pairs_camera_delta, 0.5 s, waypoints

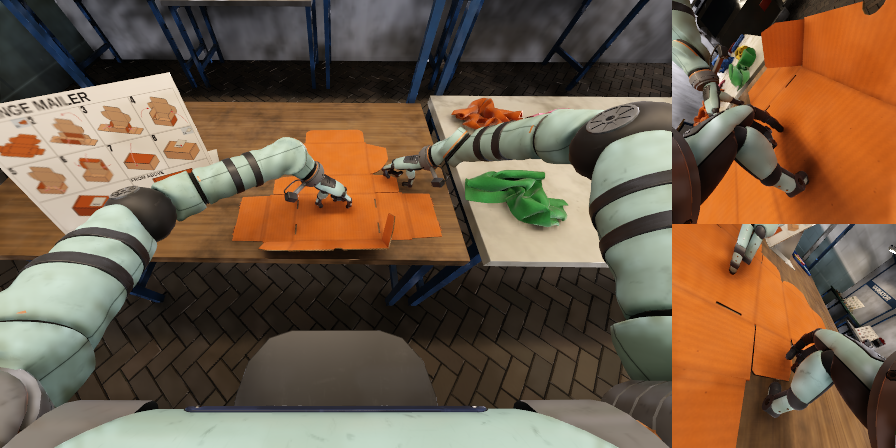R 184 -131 699, -8 48 87, -88 -45 17, 25, tips 13 13 90, 13 65 91, 5 37 62. L -5 -52 645, 1 51 86, -100 0 1, 44, tips 11 -1 101, 13 -78 102, 5 -37 62. Base. Head 0 50. Camera 1336, 0 -52 -85

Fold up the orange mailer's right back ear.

R: position x=-5 y=+3 z=+9 grip=+1 thumb thumb_x=+0 thumb_y=+0 thumb_z=+0 index index_x=+1 index_y=+1 index_z=+0 middle middle_x=+0 middle_y=+0 middle_z=+0 | L: position x=+0 y=+5 z=+8 rotation rx=-0.3 ry=+0.4 rz=-0.1 grip=-1 thumb thumb_x=-2 thumb_y=-1 thumb_z=+0 index index_x=+0 index_y=-1 index_z=+0 middle middle_x=+0 middle_y=+0 middle_z=+1 | base forward=+0 left=+0 turn_left=+0.0
